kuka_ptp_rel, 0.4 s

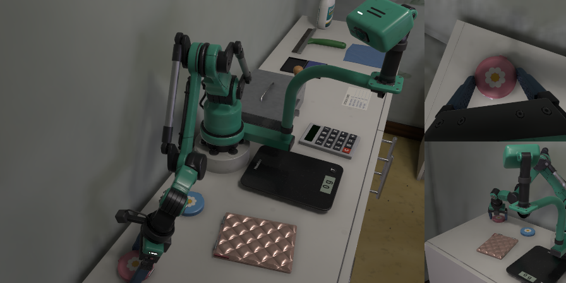R joints -10 45 147 -25 81 -109, 387 -6 18, 23 -39 -89, -86 -52 0, 69. Camera 753 336 682, -71 -35 -61, -43 90 -1

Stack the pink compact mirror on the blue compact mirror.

PTP_REL {A1 -0.16, A2 -4.08, A3 -3.46, A4 -0.03, A5 0.04, A6 0.14}
GRIP(62.0)
